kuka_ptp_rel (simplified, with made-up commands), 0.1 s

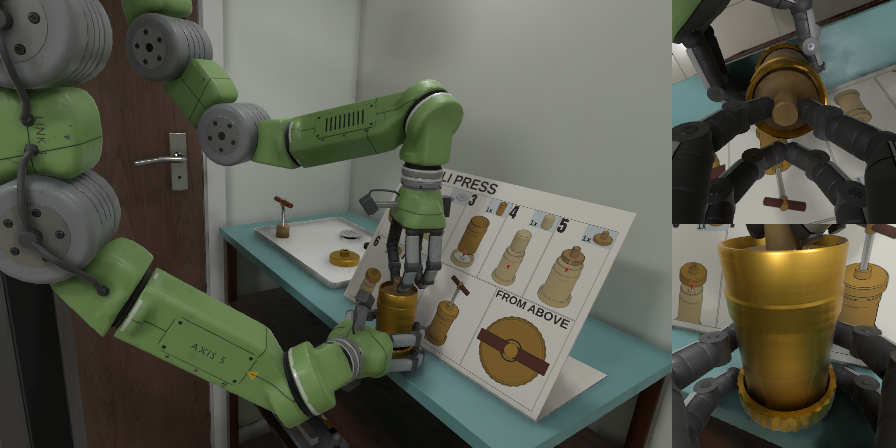R joints 3 -10 -3 70 -90 58 130, 462 -35 30, 70 69 -18, 70 -71 0, 52, tips 18 -32 146, 18 35 146, -18 42 146, -18 -39 146. L joints -30 14 18 74 130 135 71, 482 -36 120, 0 0 -100, -1 100 0, 13, tips 19 15 146, 18 -14 147, -18 -4 146, -18 7 146. Torso joints 841. Base. Camera 219 -666 411, 21 93 -29, 98 -20 5

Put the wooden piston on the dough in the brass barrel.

R: GRIP(36.9)
L: PTP_REL {A1 -0.01, A2 -0.06, A3 0.11, A4 0.04, A5 -0.12, A6 0.18, A7 -0.12}
L: GRIP(0.3)
L: SET_thumb({thumb_x 0.0, thumb_y 4.9, thumb_z 2.0})
L: SET_index({index_x 0.0, index_y -6.6, index_z 2.6})
L: SET_middle({middle_x 0.0, middle_y -6.5, middle_z 3.0})
L: SET_ring({ring_x 0.0, ring_y 6.5, ring_z 3.0})
